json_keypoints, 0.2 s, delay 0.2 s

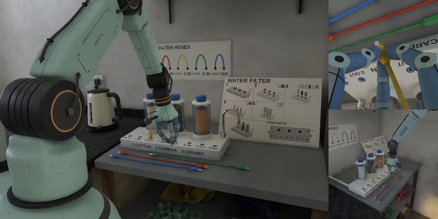R 515 178 90, 12 -8 -99, 54 84 0, 8, tips 0 -12 146, 11 5 146, -10 6 146. Base. Camera -201 -546 495, 66 70 -27, 71 -70 -6
{"arm": {"points": [499.9, 186.9, 208.8, 507.4, 166.0, 90.1, 522.3, 189.3, 90.2], "thumb": [0.0, -11.6, 145.8], "index": [10.7, 5.2, 145.7], "middle": [-10.4, 6.1, 146.0]}, "base": [0.0, 0.0, 0.000]}

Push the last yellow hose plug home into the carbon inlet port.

{"arm": {"points": [521.1, 227.2, 218.9, 536.9, 237.9, 99.1, 558.0, 264.8, 109.6], "thumb": [0.0, 9.9, 132.7], "index": [-16.3, -8.7, 125.8], "middle": [16.6, -9.6, 125.0]}, "base": [0.1, 0.0, 0.000]}
